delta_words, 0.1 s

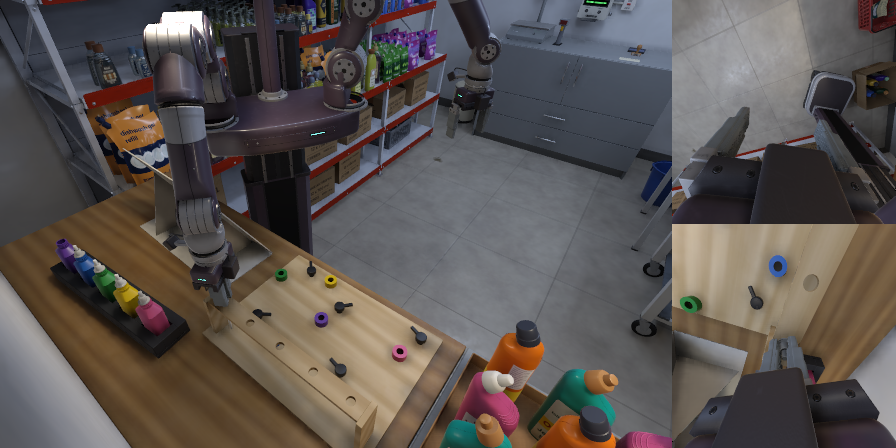R -239 620 507, 0 100 0, -14 0 -99, 13. L 384 467 1006, 0 100 0, -93 0 -36, 94. Base. Camera 762, 0 64 77, 100 -1 0

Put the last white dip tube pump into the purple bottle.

R up 30 tipaway 0 close 13 L right 0 B500500500
